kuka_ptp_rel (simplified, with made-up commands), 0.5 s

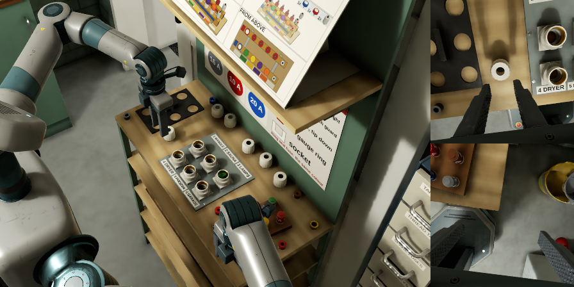R joints 104 68 -90 140 -76 94 -104, 386 -313 114, -1 0 -100, -5 -100 0, 128. L joints 96 49 -91 123 -86 90 -109, 505 224 70, 1 -1 -100, -5 -100 1, 40. Torso joints 640. Base. Camera 54 -696 1202, 37 52 -77, 81 -59 -1

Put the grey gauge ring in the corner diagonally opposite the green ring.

R: PTP_REL {A1 0.06, A2 -0.03, A3 0.03, A4 -0.09, A5 0.10, A6 0.06, A7 -0.05}
L: PTP_REL {A1 -0.80, A2 15.46, A3 1.03, A4 1.96, A5 -0.64, A6 1.61, A7 -13.42}
